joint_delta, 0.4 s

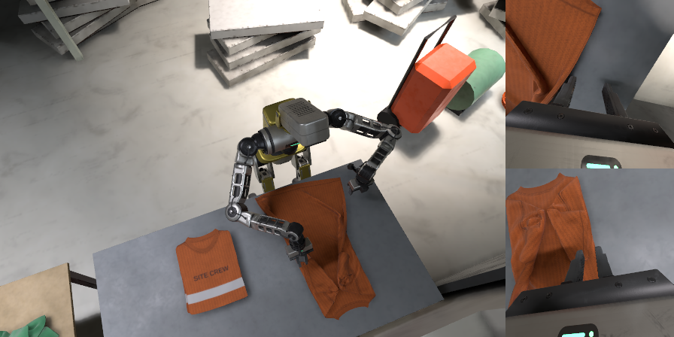R joints 61 32 -54 92 46 -87 -136, 583 -162 915, 49 4 -87, 4 -100 -3, 22. L joints 53 60 -54 126 -103 103 60, 348 238 889, 0 0 -100, -1 100 0, 49. Torso joints 374. Base. Camera 799 -421 2430, -44 13 -89, 35 94 -4

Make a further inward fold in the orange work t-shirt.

R467587524626590404526500 B500500500
